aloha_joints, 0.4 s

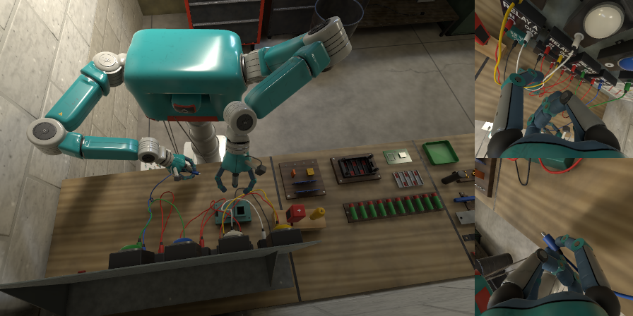R joints 88 43 -91 122 -108 37 30, 350 16 933, 6 59 -80, -26 -77 -59, 0, tips 0 22 80, 12 0 124, 0 -8 98, -10 0 122. L joints 144 63 -121 113 -80 53 67, 502 187 1191, 60 -5 -80, 80 -7 60, 0, tips 0 -22 80, 30 0 124, 0 8 98, -30 0 123. Torso joints 443. Base. Camera 712 187 1860, -42 1 -91, 0 100 1
[2.519, 1.098, -2.115, 1.967, -1.396, 0.921, 1.166, 0.00, 0.000, -0.022, 0.080, 0.030, 0.000, 0.124, 0.000, 0.008, 0.098, -0.030, 0.000, 0.123, 1.539, 0.757, -1.591, 2.127, -1.878, 0.642, 0.522, 0.00, 0.000, 0.022, 0.080, 0.012, 0.000, 0.124, 0.000, -0.008, 0.098, -0.010, 0.000, 0.122, 0.443, 0.000, 0.000, 0.000]

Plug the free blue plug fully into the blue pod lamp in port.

[2.519, 1.098, -2.114, 1.966, -1.395, 0.922, 1.164, 0.00, 0.000, -0.023, 0.085, 0.030, 0.000, 0.124, 0.000, 0.016, 0.087, -0.030, 0.000, 0.124, 1.514, 0.763, -1.500, 2.237, -2.115, 0.833, 1.005, 0.00, 0.000, 0.024, 0.085, -0.001, 0.001, 0.117, 0.000, -0.016, 0.087, 0.001, 0.000, 0.117, 0.443, 0.000, 0.000, 0.000]
